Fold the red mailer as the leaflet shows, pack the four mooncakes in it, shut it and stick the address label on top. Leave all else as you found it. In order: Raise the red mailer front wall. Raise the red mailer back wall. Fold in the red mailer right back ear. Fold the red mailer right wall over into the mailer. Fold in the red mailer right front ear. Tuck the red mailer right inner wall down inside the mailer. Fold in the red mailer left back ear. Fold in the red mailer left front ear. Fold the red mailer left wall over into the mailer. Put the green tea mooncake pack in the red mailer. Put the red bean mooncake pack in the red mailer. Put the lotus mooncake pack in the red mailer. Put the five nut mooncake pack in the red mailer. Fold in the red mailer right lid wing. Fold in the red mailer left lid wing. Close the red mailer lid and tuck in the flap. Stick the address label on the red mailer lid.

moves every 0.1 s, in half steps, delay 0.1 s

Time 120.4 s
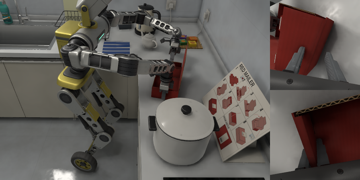C541 R543723493500600499524501597009e493640451 L559707555482566427508575566045e509662636

L487510456509510489500e516490484
L491510471519506490500e518480484
L492508477527504491500
L494512485535502494500
L497510494537502492500
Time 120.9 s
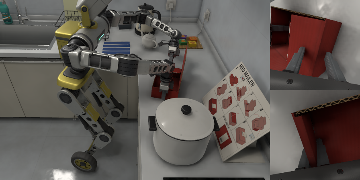C541 R543723494500600499524501597009e493640451 L556708546485578439519563575045e513660631

L498510496537502492500
L500510498537500492500
L500512498535500492500
L500514498535500492500
L500514500535500492500
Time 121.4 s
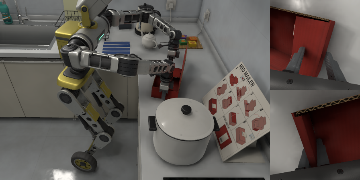C541 R543723494500600499524501597009e493640451 L555710545491594468523533591045e519653623

L502514502533500491500
L502516504531500491500
L503524508527500493500
L503534512521500496500
L504538515512500497500
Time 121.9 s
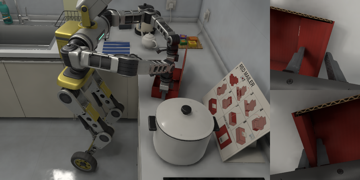C541 R543723494500600499524501597009e493640451 L556714546499600495525505597045e524650613

L503536512506500499500
L501524508
L502510504
hold
hold
L506502503500500500460
